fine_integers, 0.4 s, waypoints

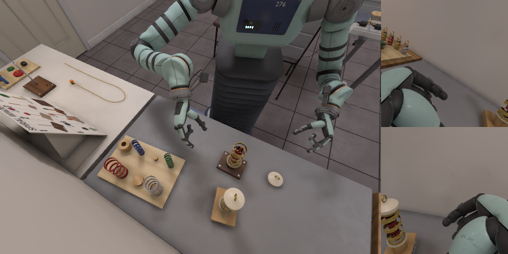R 547 -180 235, 31 64 -70, 90 -44 0, 38, tips 12 5 105, 13 74 105, 5 37 62. L 483 161 173, 45 -81 -37, -87 -49 2, 38, tips 13 -5 106, 13 -73 107, 5 -37 61. Camera 784 -149 681, -51 -11 -85, -16 99 -3
54702,-17962,23460,-21808,-13624,-9059,3786,1248,468,10484,1281,7379,10533,520,3650,6192,48321,16060,17326,19110,-11028,12827,3750,1287,-482,10588,1318,-7304,10672,528,-3680,6140

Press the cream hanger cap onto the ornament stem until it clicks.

55080,-19134,23918,-21783,-13618,-9145,3771,1231,477,10485,1285,7314,10532,522,3651,6202,52010,16567,10065,21979,-11858,10552,4718,1284,161,10457,1317,-7972,10539,528,-3721,6234
